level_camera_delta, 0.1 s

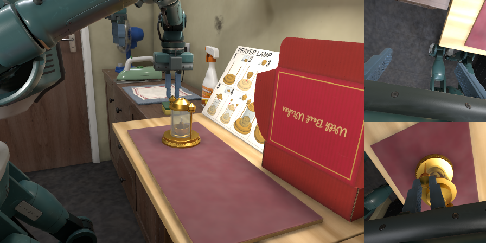R -25 215 863, 0 100 0, 97 0 23, 14. L -228 83 1092, 0 100 0, 37 0 -93, 110. Base. Camera 363, 1 33 94, 100 -2 0

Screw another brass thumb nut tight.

R500498500499499500514 L501500500500500500500 B500500500
